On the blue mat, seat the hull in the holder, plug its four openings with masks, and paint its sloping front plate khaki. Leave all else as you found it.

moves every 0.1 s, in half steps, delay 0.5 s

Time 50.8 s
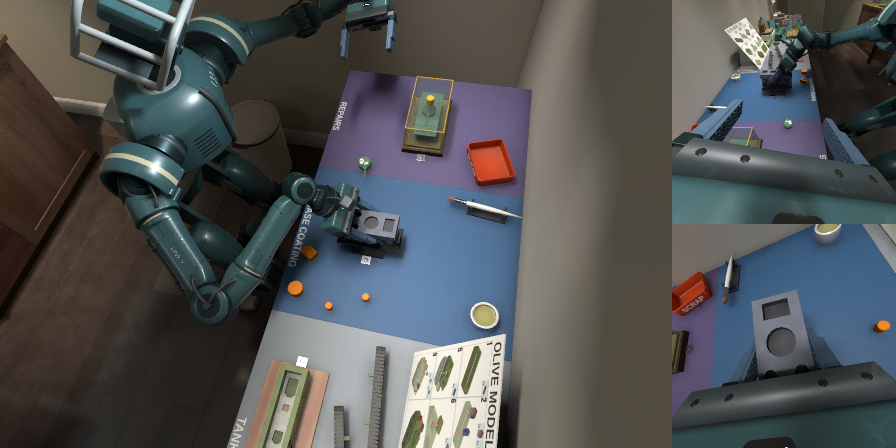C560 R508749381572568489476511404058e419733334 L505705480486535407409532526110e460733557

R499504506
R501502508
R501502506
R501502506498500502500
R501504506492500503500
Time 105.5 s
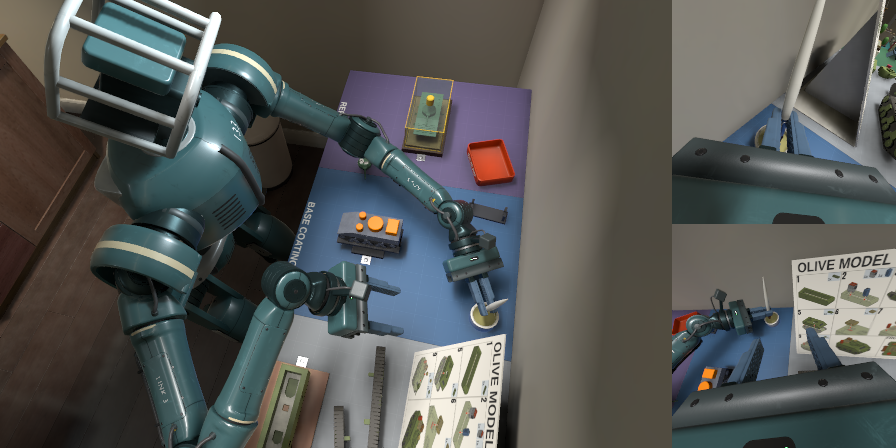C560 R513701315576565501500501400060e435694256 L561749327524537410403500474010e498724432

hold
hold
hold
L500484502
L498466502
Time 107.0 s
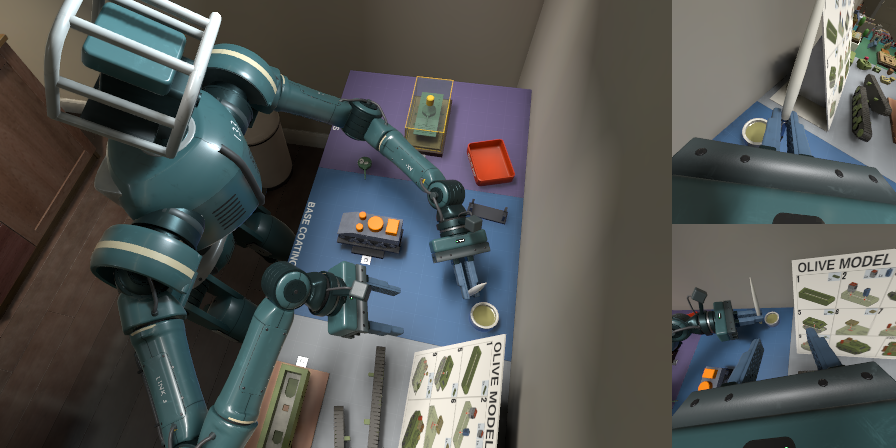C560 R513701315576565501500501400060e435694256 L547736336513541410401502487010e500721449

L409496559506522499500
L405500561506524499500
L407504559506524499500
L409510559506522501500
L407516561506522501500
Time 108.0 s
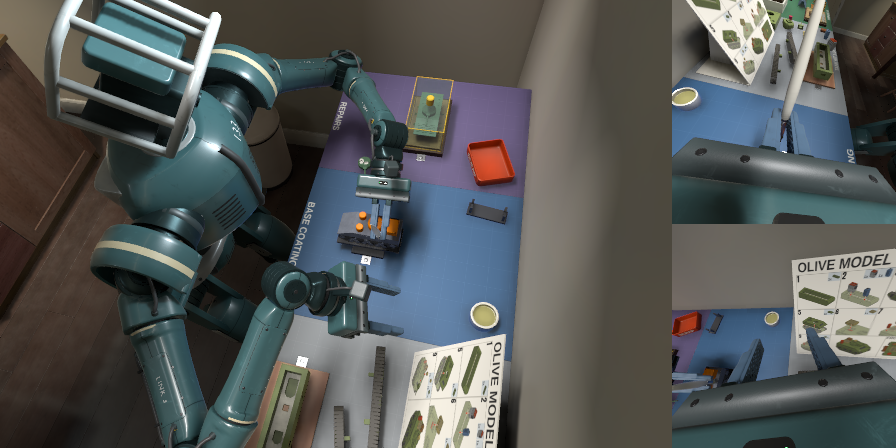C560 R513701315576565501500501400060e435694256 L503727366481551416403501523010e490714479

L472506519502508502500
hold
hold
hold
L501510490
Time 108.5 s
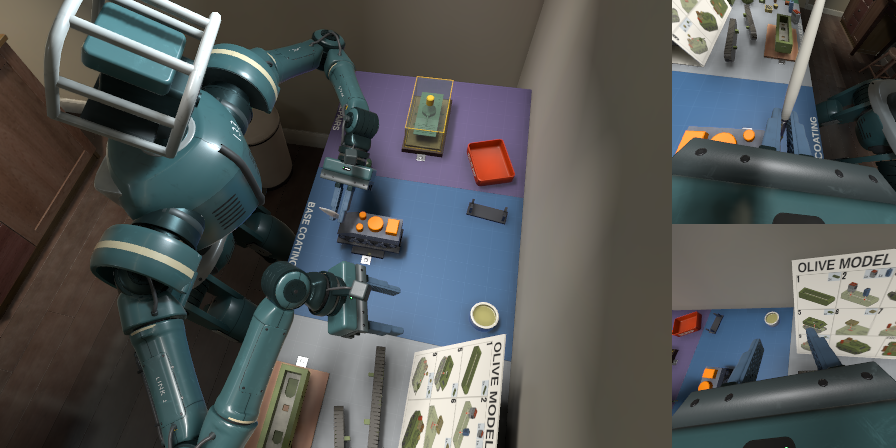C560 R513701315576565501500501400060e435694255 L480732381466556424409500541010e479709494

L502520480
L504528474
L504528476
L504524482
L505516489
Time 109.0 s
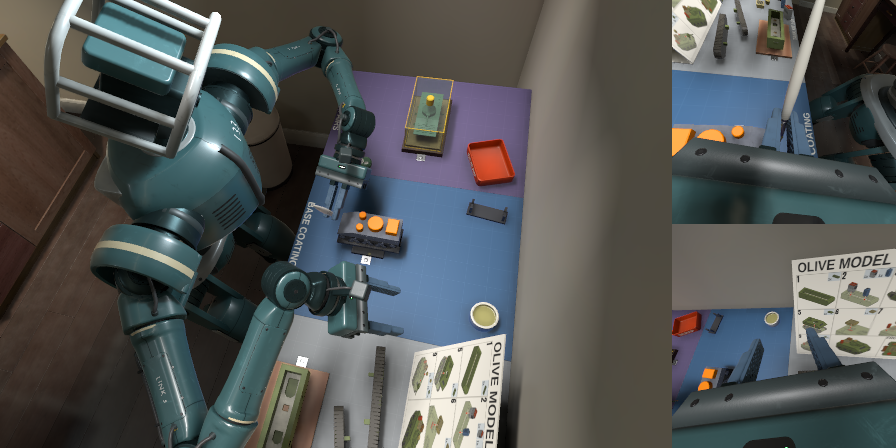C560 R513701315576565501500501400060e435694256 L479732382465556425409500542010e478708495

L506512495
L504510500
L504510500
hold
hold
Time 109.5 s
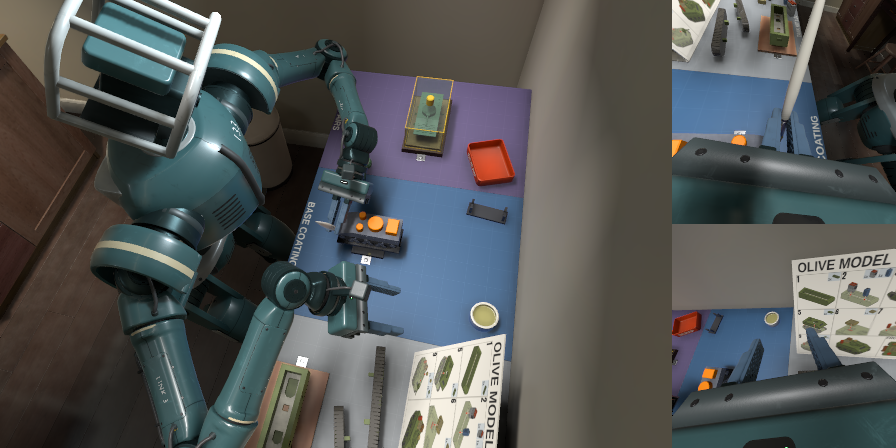C560 R513701315576565501500501400060e435694256 L480739376465556425409500542010e481715489

hold
L500508502
L498506502
L496508502
L494508503
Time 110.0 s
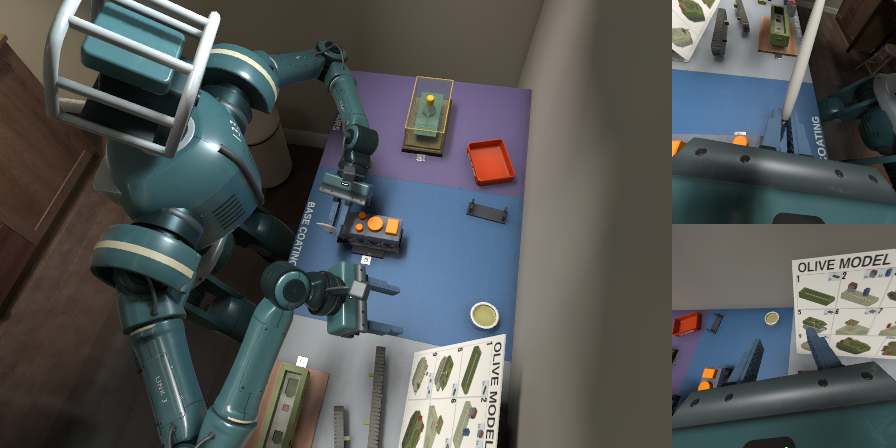C560 R513701315576565501500501400060e435694256 L480739375464556425409500542010e481715489

L497508506
L501506510
L503504512
L505504512
L505504512
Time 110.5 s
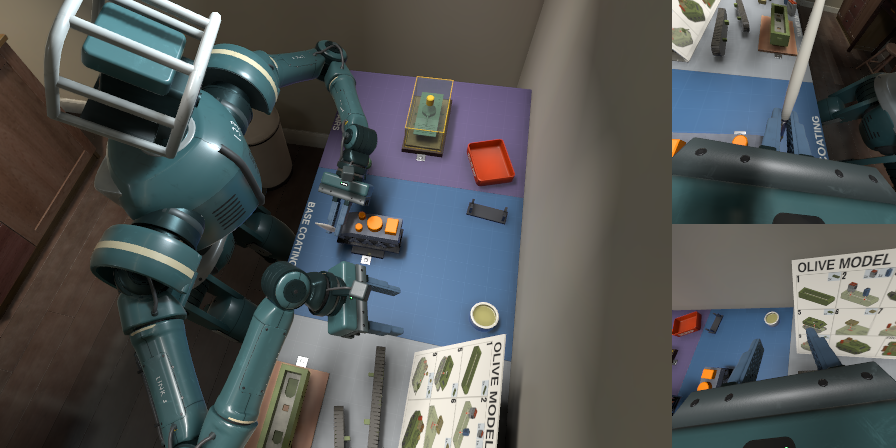C560 R513701315576565501500501400060e435694255 L479739376465556425409500542010e480715489

L505504514
L507504513
L507504511
L507504511
L507504513
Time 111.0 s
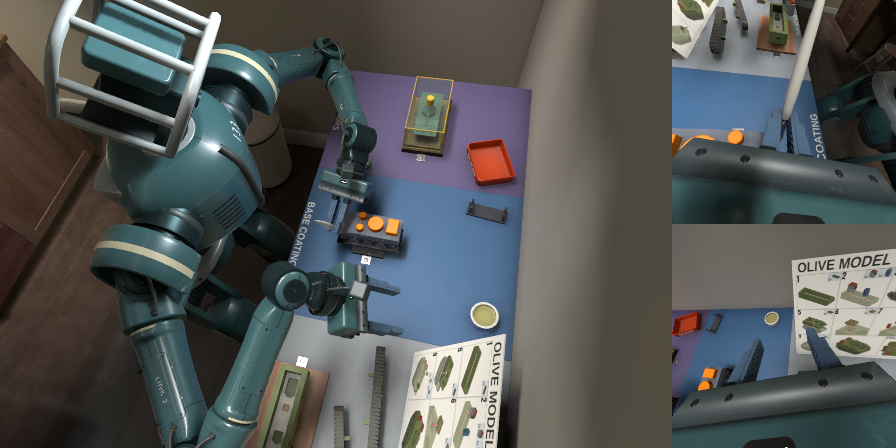C560 R513701315576565501500501400060e435694255 L479740378464555425409500542010e479714491

L507504513
L505504514
L505504514
L507504513
L507504511
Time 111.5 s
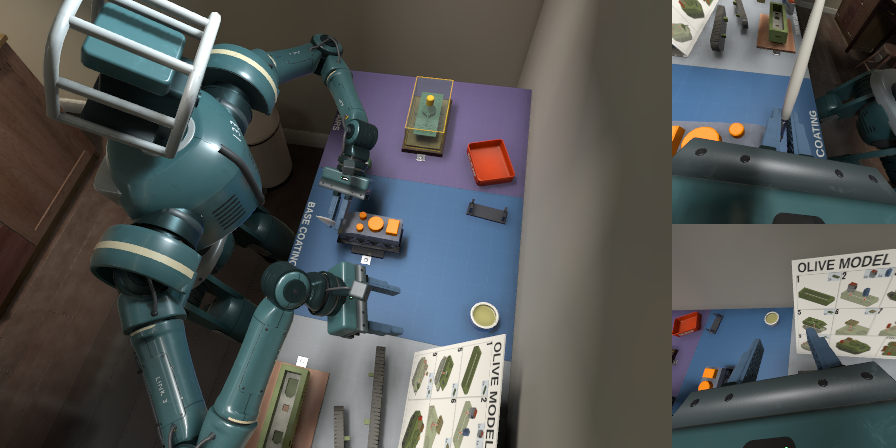C560 R513701315576565501500501400060e435694256 L480740380464555425409499542010e478712493

L507504511
L507504513
L507504513
L507504513
L507504513
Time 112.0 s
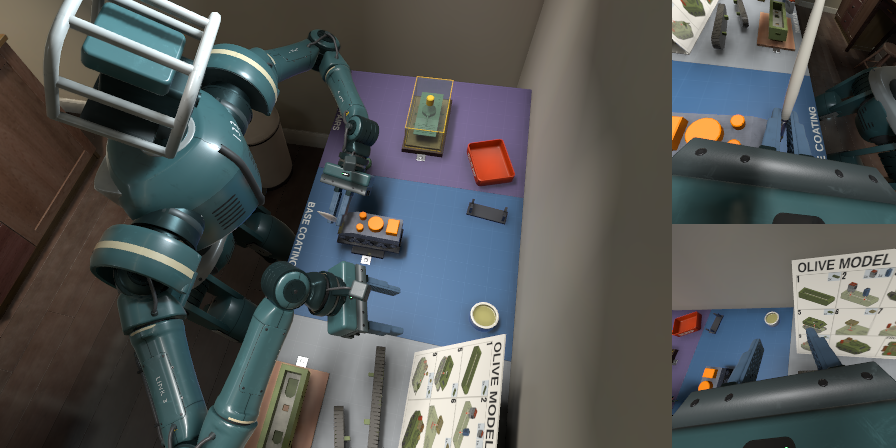C560 R513701315576565501500501400060e435694256 L481740383464555425409499542010e476711495

L507504513
L505504514
L505504514
L507504513
L507504511
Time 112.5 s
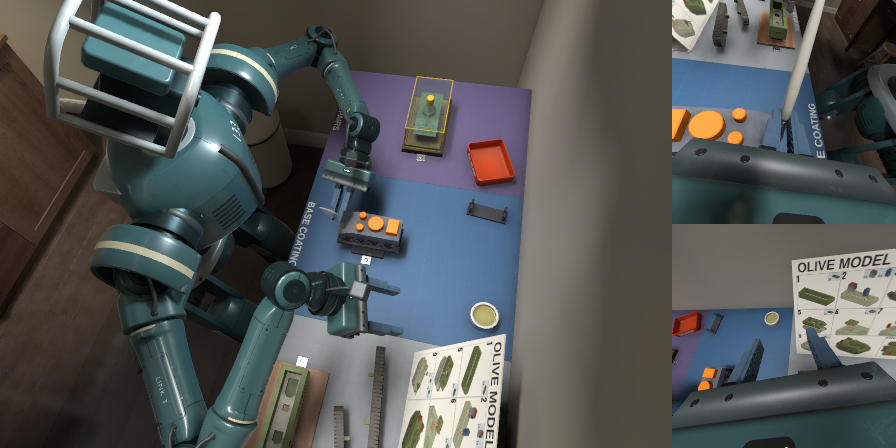C560 R513701315576565501500501400060e435694256 L481740385464555425409499542010e475709497

L507504511
L511502507
L512500503
L516498501
L516496497
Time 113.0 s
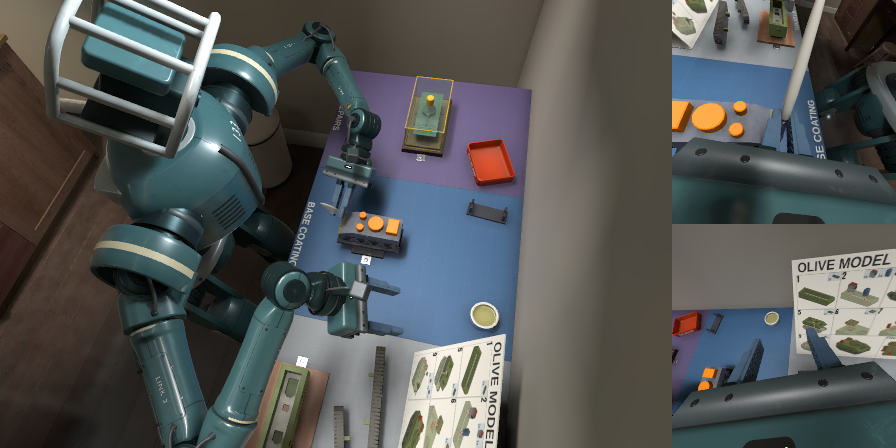C560 R513701315576565501500501400060e435694256 L482740388464555425409499542010e474707498

L511498493
L505500491
L503502490
L501502488
L501502488
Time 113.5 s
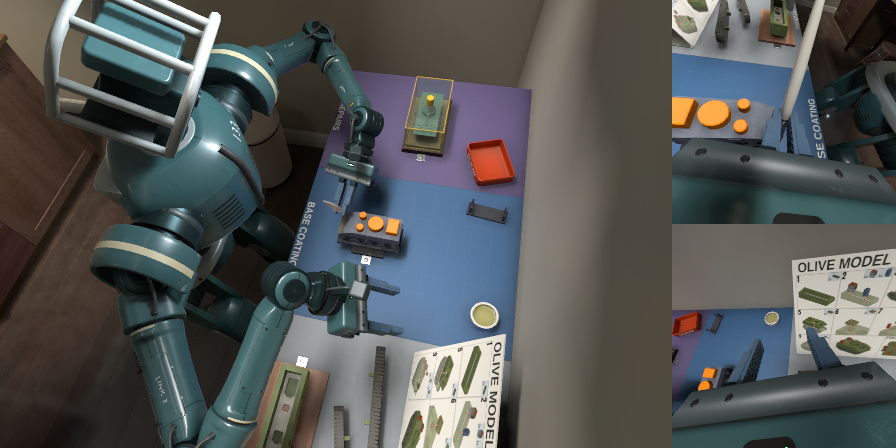C560 R513701315576565501500501400060e435694256 L484739388464556425410499543010e474707499

L499502488
L499504488
L499504488
L499502488
L499502488
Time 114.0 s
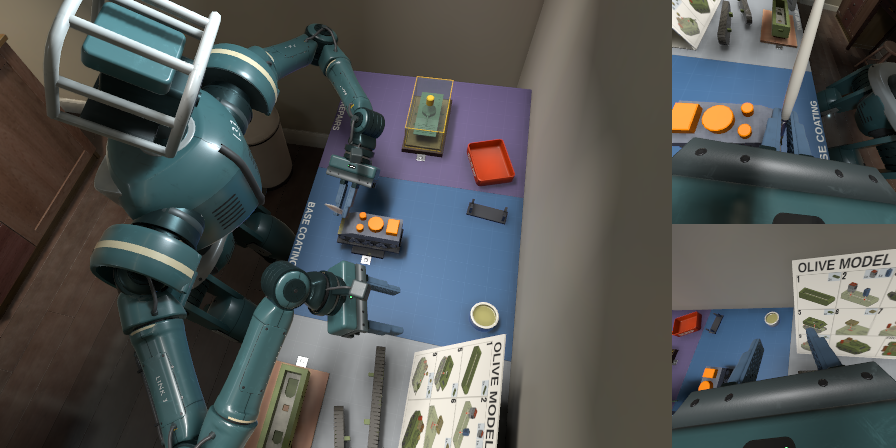C560 R513701315576565501500500400060e435694256 L484739386465556425409499542010e475708497

L499502488
L499502488
L499504488
L499504488
L499502488
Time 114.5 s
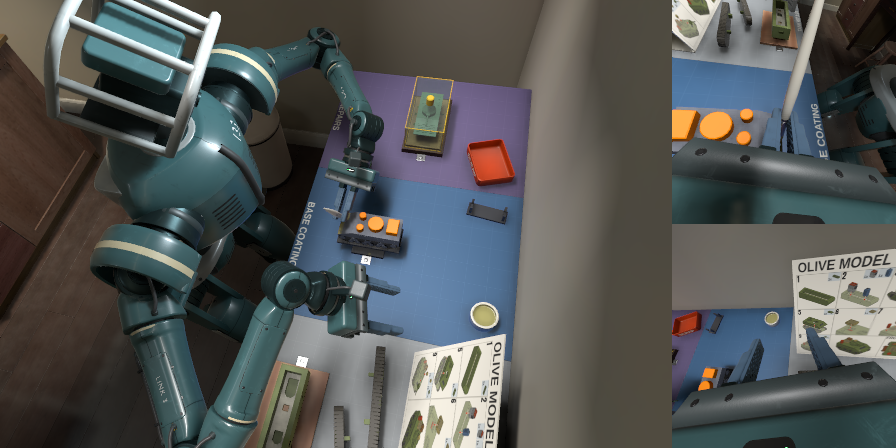C560 R513701315576565501500500400060e435694256 L483739384465556425409499542010e477710495

L499502488
L499502490
L499502492
hold
L499502494
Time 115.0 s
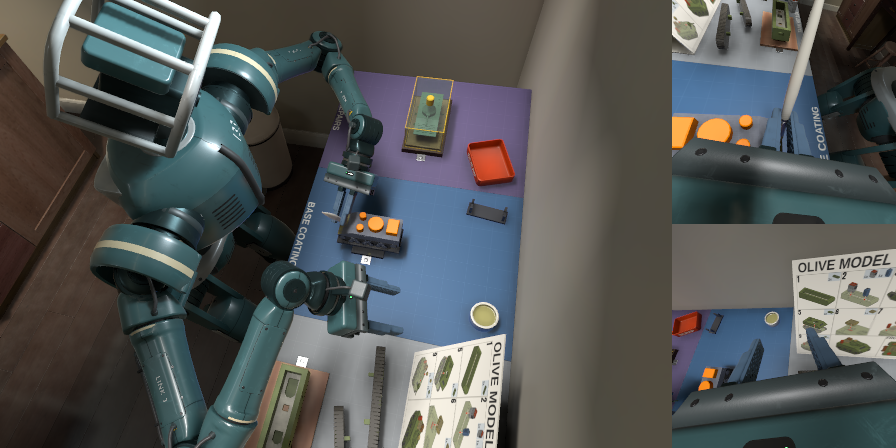C560 R513701315576565501500500400060e435694256 L483739382465556425409499542010e478711493

L498496496
L496486496
L503470494498496500500
L517460488496492500500
L538458474496488500500
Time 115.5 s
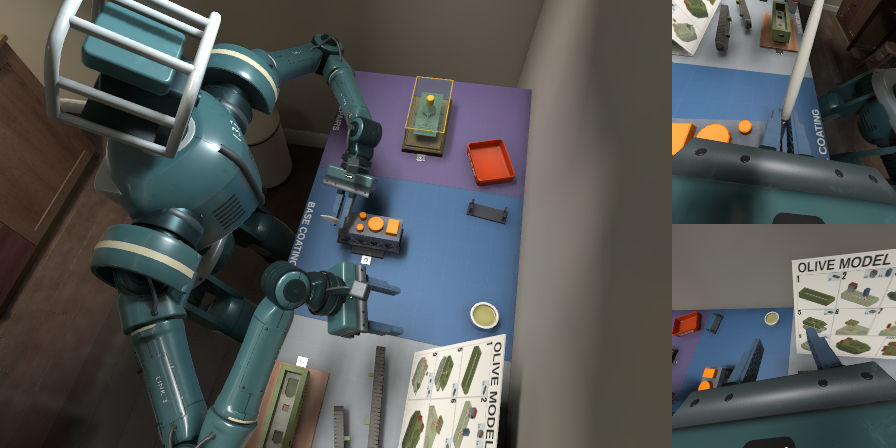C560 R513701315576565501500500400060e435694256 L482739380465556425409499542010e479712492

L557460461494484501500
L576474451494482501500
L585490446494480501500
L589498442494482501500
L591498441494482499500
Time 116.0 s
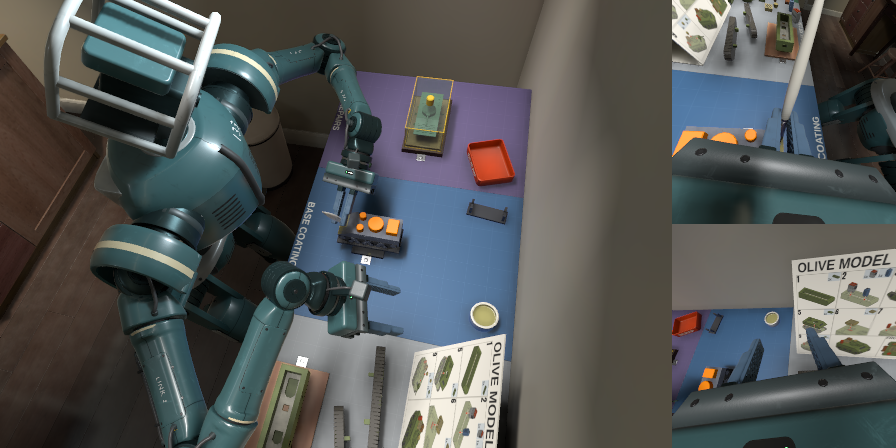C560 R513701315576565501500500400060e435694256 L485732378468555423408500538010e480711492

L589498442494480499500
L589498442494480501500
L591500441494482501500
L591500443496482500500
L591500443496480498500
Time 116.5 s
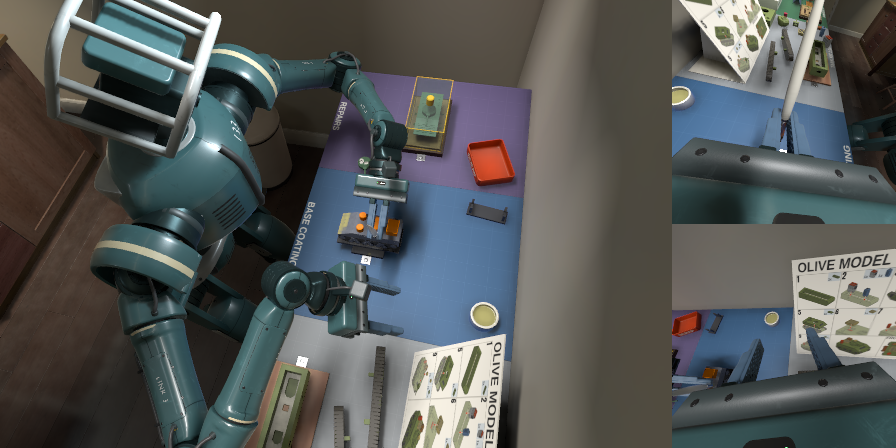C560 R513701315576565501500500400060e435694256 L506728363480551416403501523010e489716479

L591498443494480499500
L589500444494480501500
L589500444494480501500
L586508448494482499500
L576520453494482499500
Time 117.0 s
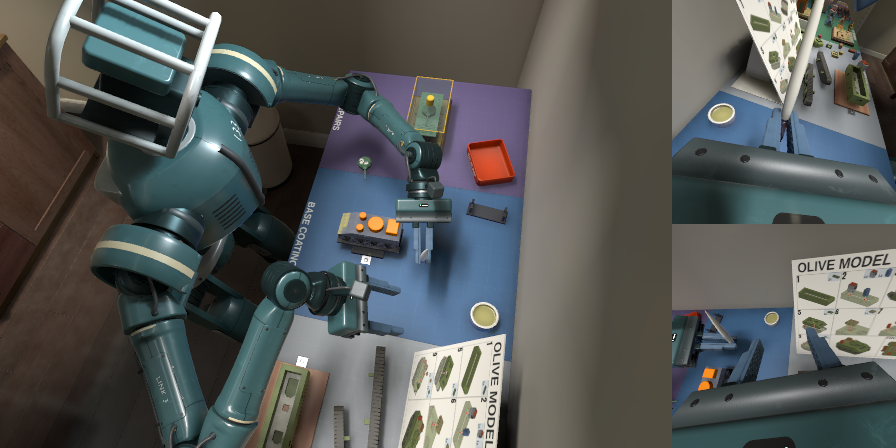C560 R513701315576565501500500400060e435694256 L530727347495546412400501507010e498718462

L561546464494480499500
L544570476496480500500
L529584487496482500500
L518584494496486500500
L508574497498492500500
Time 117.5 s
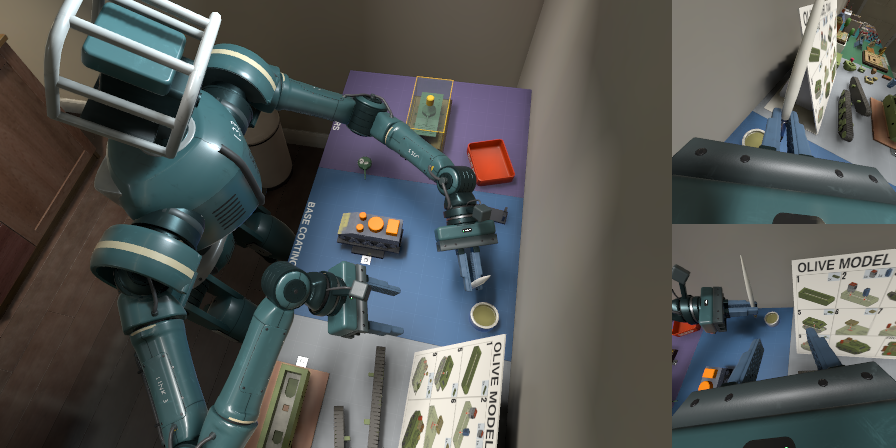C560 R513701315576565501500500400060e435694256 L555729331511541409401501488010e504717439

L504558500500496500500
L502532500
hold
hold
hold
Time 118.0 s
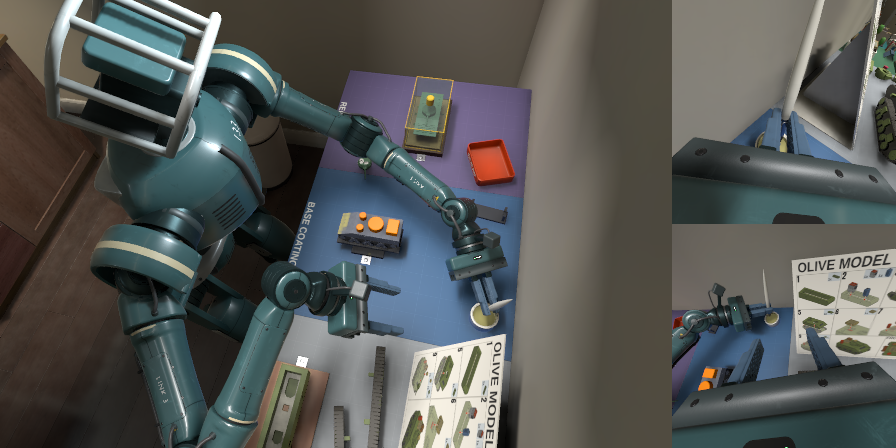C560 R513701315576565501500501400060e435694256 L562747327523538410403500475010e500723432

L500510500
L500518500
L498514500
hold
hold
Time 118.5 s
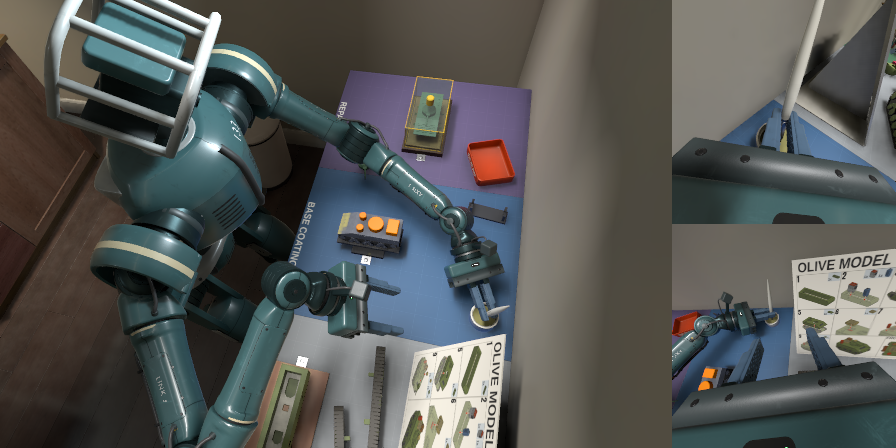C560 R513701315576565501500501400060e435694256 L562752327524538411403500474010e497725430

hold
L500486500
L498468502
L491448509500504498500
L477434516502508500500
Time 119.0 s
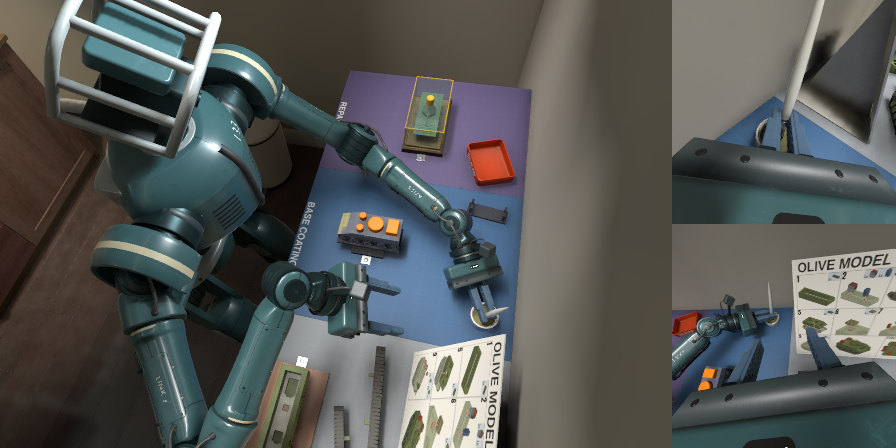C560 R513701315576565501500501400060e435694256 L562755327524538411403500474010e497726429

L462424526504512500500
L449422533506518499500
L441428538506520499500
L436438542506520499500
L426460547504520500500
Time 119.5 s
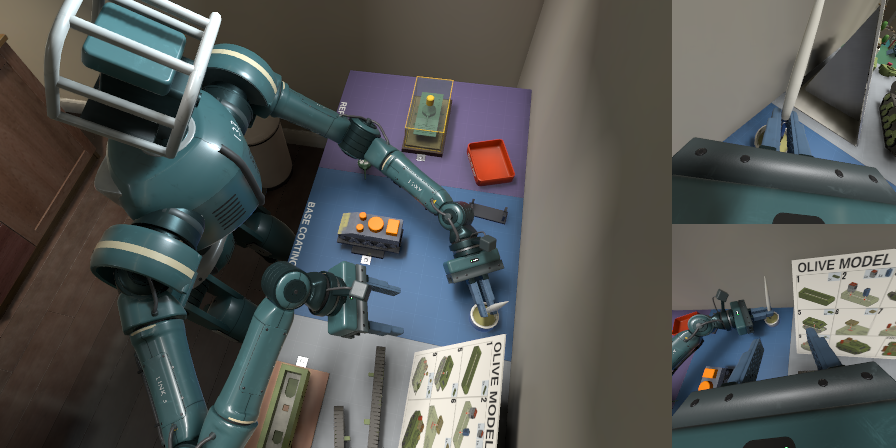C560 R513701315576565501500501400060e435694256 L561747328523538410403501476010e498724432

L419478554504522500500
L415492558506522501500
L413498560506520501500
L411504560506520499500
L409504561506522499500
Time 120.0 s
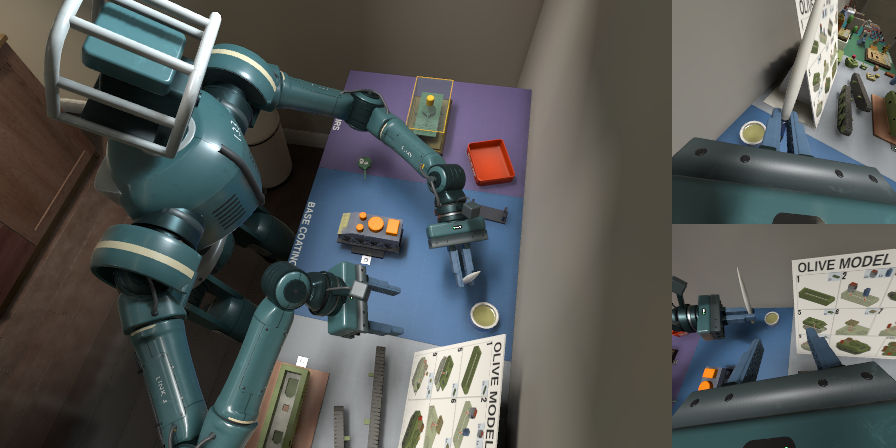C560 R513701315576565501500501400060e435694255 L546728338509543410400502491010e502718448

L411502560506522499500
L411502560506522501500
L413504560506520501500
L415508558506520499500
L417516558506520499500
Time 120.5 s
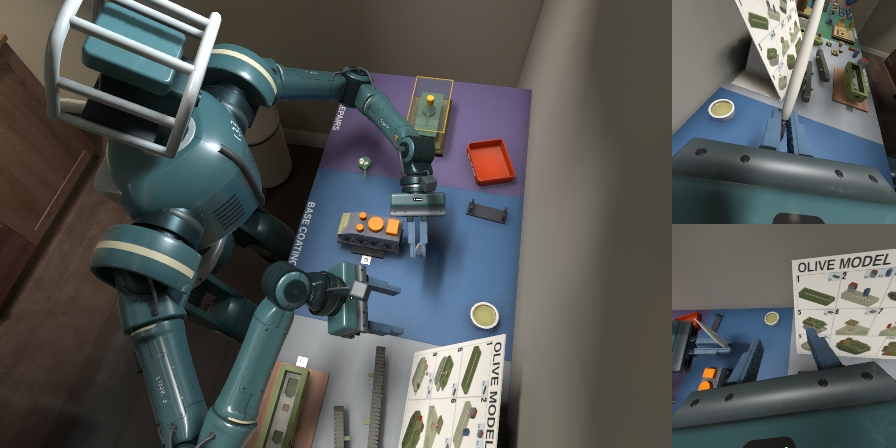C560 R513701315576565501500501400060e435694256 L520727356491548413401502511010e495717470

L419526558506520499500
L427536553504520500500
L436542546504518502500
L457536532504512502500
L478526518502508500500
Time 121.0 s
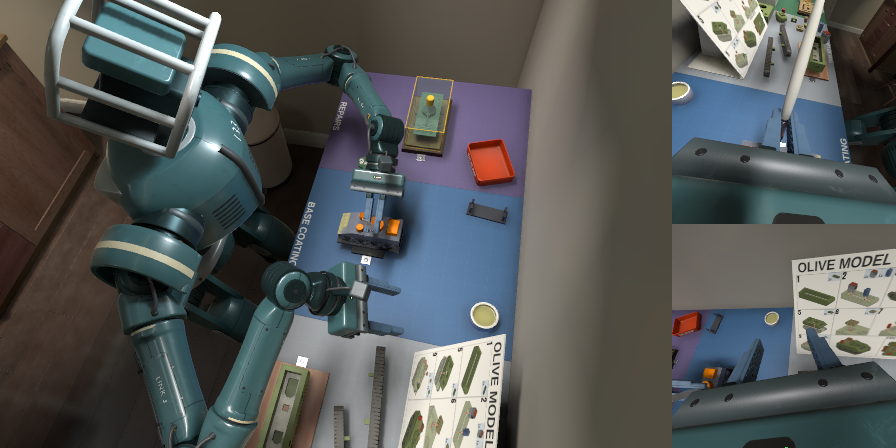C560 R513701315576565501500501400060e435694256 L499728370478553418404502527010e488714483

L493516507
L502512502
hold
L502504500502500500500
hold
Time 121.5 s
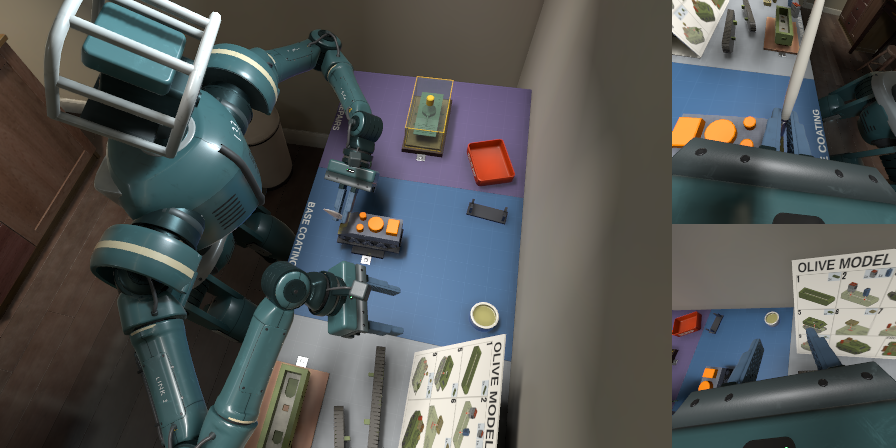C560 R513701315576565501500501400060e435694255 L483737382466556424409500541010e477710494

hold
L502504498
L502504496
L501504494
L501504492
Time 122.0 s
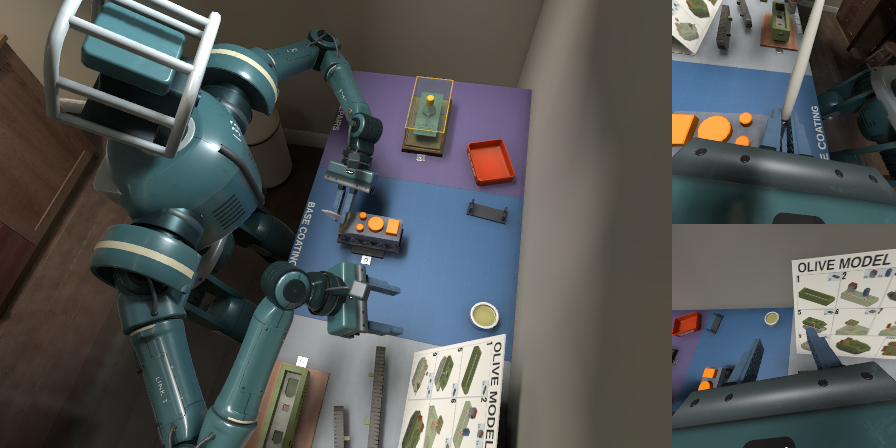C560 R513701315576565501500501400060e435694256 L483739383465556425409500542010e477711495

L501504488
L501504486
L501504486
L501504486
L501502486
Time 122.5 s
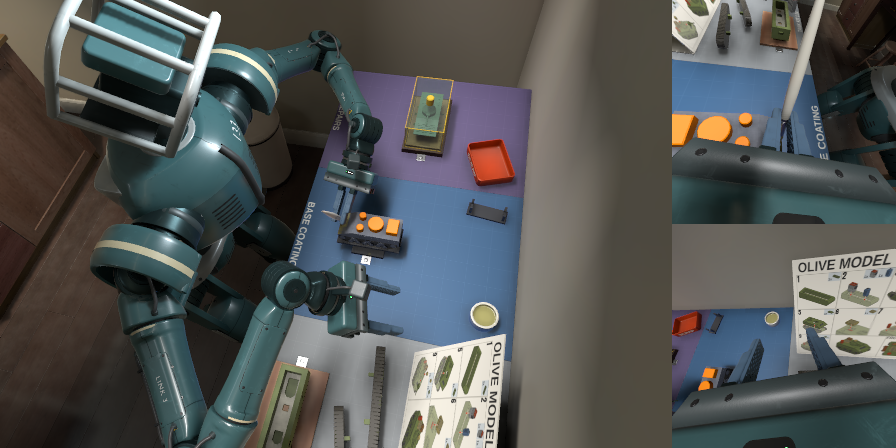C560 R513701315576565501500500400060e435694256 L483739383465557425409500542010e477711494

L501502486
L499502486
L499504486
L501502488
L501502488
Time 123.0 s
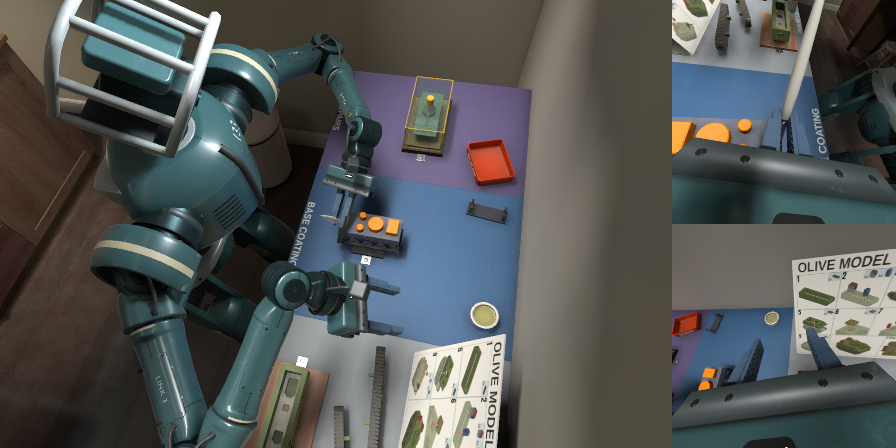C560 R513701315576565501500500400060e435694256 L482739380465557425409500542010e479713492

L501502486
L499502486
L499502488
L501502488
L505500491
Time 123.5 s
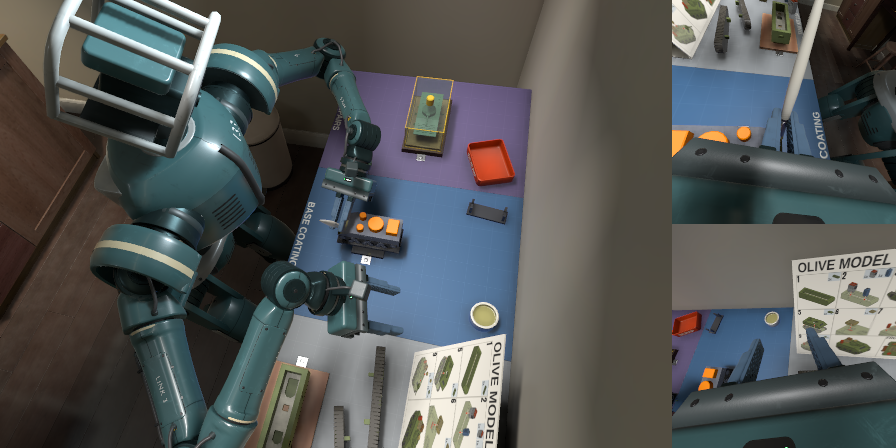C560 R513701315576565501500500400060e435694256 L482739378465557425409500542010e480714491

L510498495
L514496495
L516496497
L512498501
L509500507
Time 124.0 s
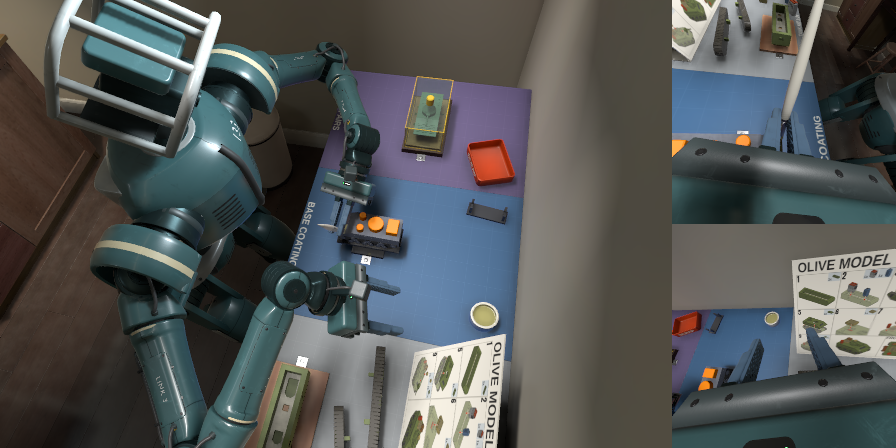C560 R513701315576565501500500400060e435694256 L481739375465556425409499542010e481716488

L507502509
L507502511
L507502511
L507502511
L505504512
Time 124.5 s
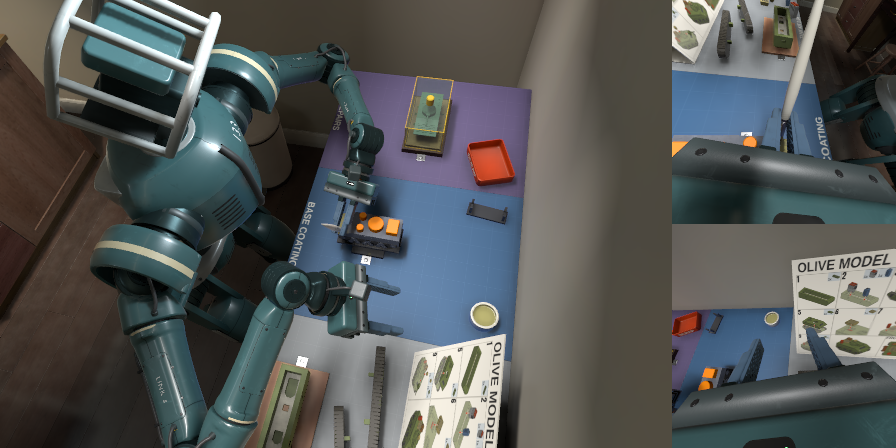C560 R513701315576565501500501400060e435694255 L483738375465556425409500542010e482715488

L505504512
L505504512
L507504511
L507504511
L507504511
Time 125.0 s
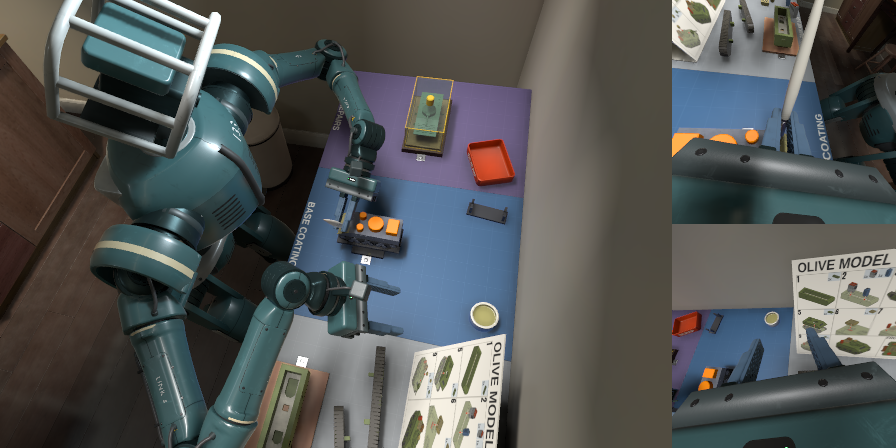C560 R513701315576565501500501400060e435694256 L484737378465555425409500542010e480714490

L507504511
L507504513
L507504513
L507504511
L507504511
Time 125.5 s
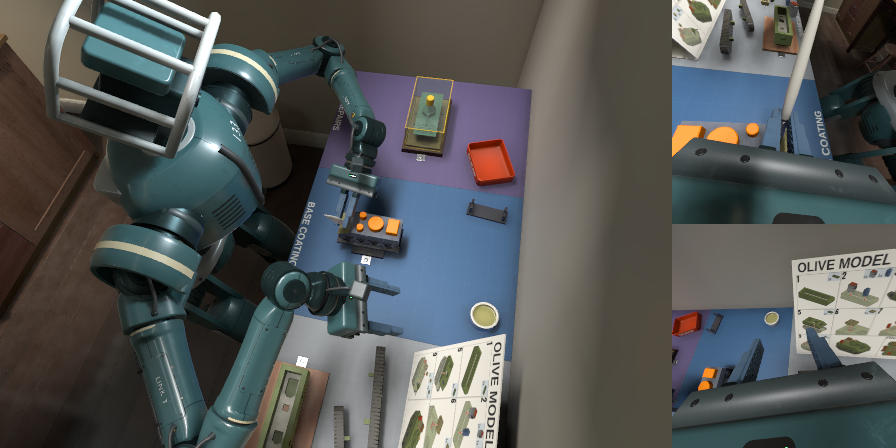C560 R513701315576565501500501400060e435694256 L485737380465555425409500542010e479713491

L507504513
L507504513
L507504511
L507504511
L507504513
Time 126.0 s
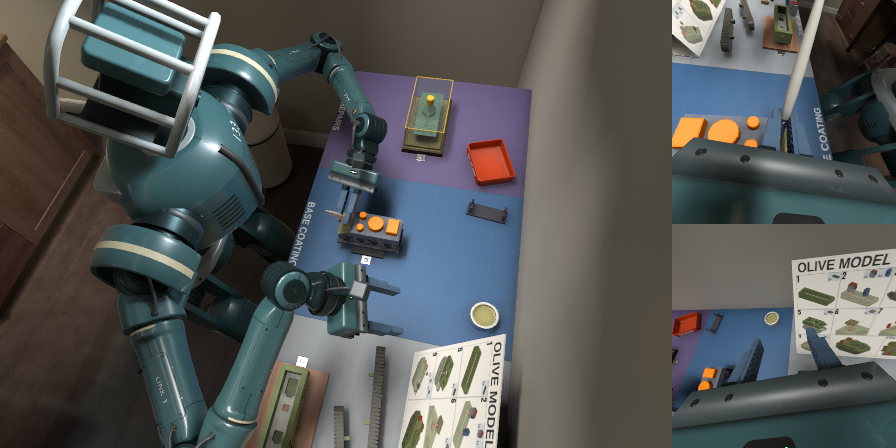C560 R513701315576565501500501400060e435694256 L485737382465555425409500542010e478712493

L507504513
L507504511
L507504511
L507504511
L505504508
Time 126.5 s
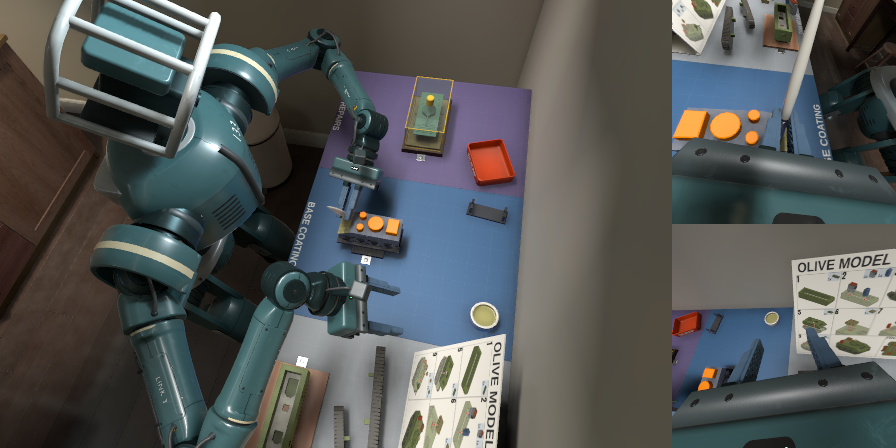C560 R513701315576565501500501400060e435694256 L486737385465555425409500542010e476710496

L500506504
L498506504
L496506502
L494498503
L494490501
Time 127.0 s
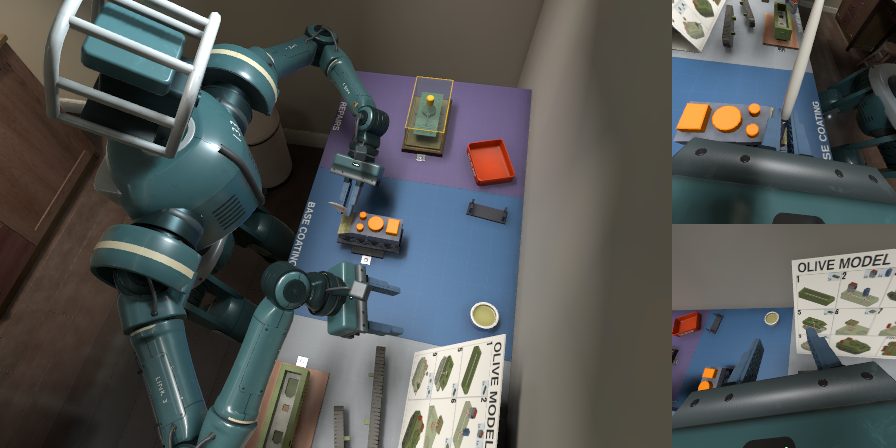C560 R513701315576565501500501400060e435694256 L487737387465555425409500542010e475708497

L509478491498496500500
L526470479496492500500
L545456464496488500500
L558446452494484501500e545506462
L567450446494482501500
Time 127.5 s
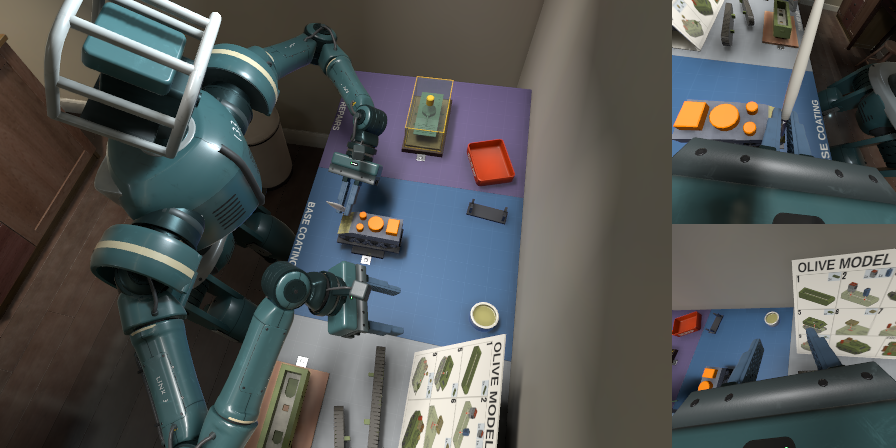C560 R513701315576565501500501400060e435694256 L485737388465556425409500542010e475707498

L571464443494480501500
L577480439494480501500
L580490436494482501500
L580496436494482499500
L580498436494480499500
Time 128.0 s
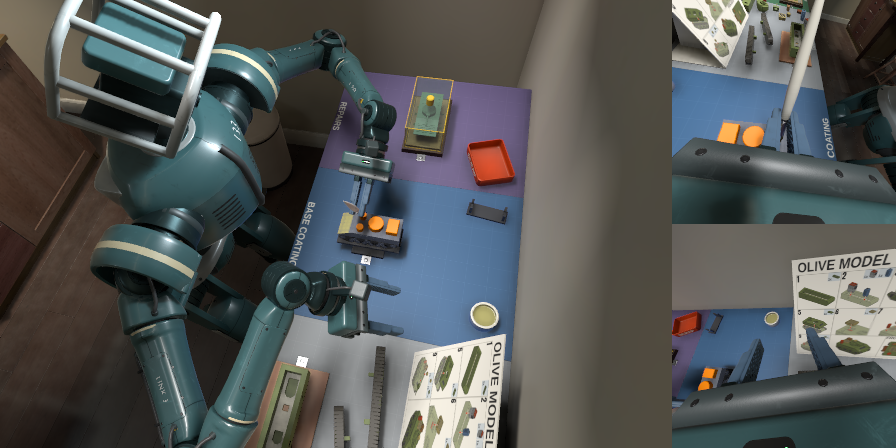C560 R513701315576565501500500400060e435694256 L496727379473553420406501533010e481709493

L582498436494480501500
L584498436494482501500
L584500436494480501500
L584500436494480499500
L581504438494480499500
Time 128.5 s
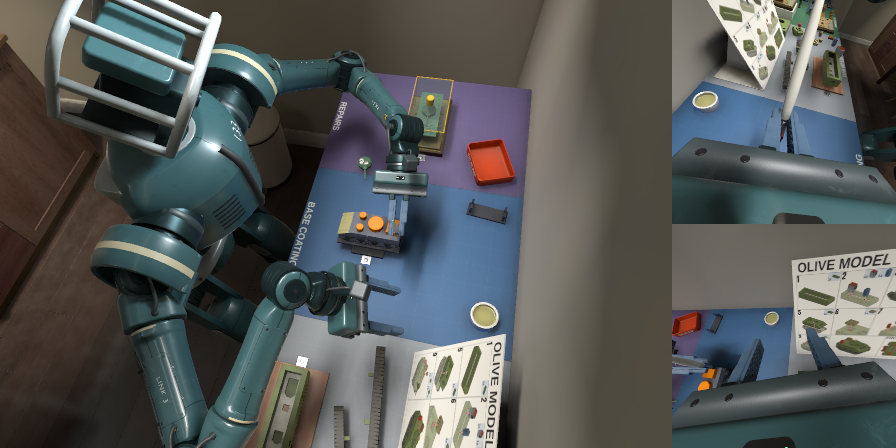C560 R513701315576565501500500400060e435694256 L519723360488549413401502515010e495714474

L577514443494482499500
L570536449494482501500
L562556456494480501500
L555574461494480501500
L549580467494482499500
